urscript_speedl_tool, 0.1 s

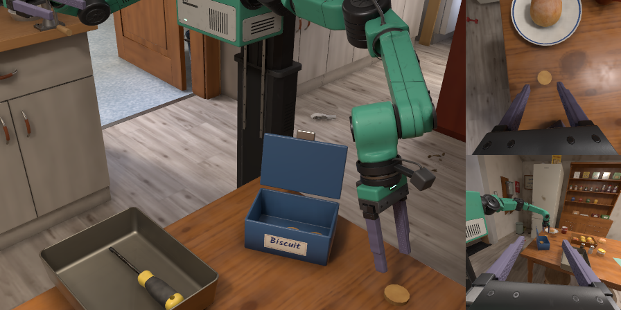R -349 293 1051, 86 10 -50, -50 0 -87, 80. L 268 587 631, 22 94 -26, -76 0 -65, 56. Camera 663, 0 53 85, 100 0 0

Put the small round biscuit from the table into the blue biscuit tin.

speedl(in_tool([0.000, 0.000, 0.000, 0.00, 0.00, 0.00]), a=5) # right
rq_move(0) # right
speedl(in_tool([0.006, -0.002, 0.145, 0.00, 0.00, 0.00]), a=5) # left
rq_move(75) # left
